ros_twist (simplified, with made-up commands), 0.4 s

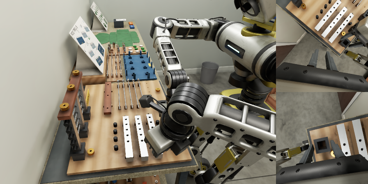R 351 162 917, 0 34 -94, 100 0 0, 55. L 441 288 1020, 10 -28 -95, -89 -45 4, 24. Base. Camera 538 584 1419, -10 -82 -57, -99 12 -1

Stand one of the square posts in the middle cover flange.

right_twist: {linear: {x: 0.008, y: -0.030, z: 0.060}, angular: {x: 0.00, y: 0.00, z: -0.03}}
right_gripper: {position: 0.055}
left_twist: {linear: {x: 0.008, y: -0.051, z: -0.026}, angular: {x: 0.16, y: 0.03, z: -0.14}}
left_gripper: {position: 0.035}
cmd_vel: {linear: {x: 0.000, y: 0.000}, angular: {z: 0.000}}
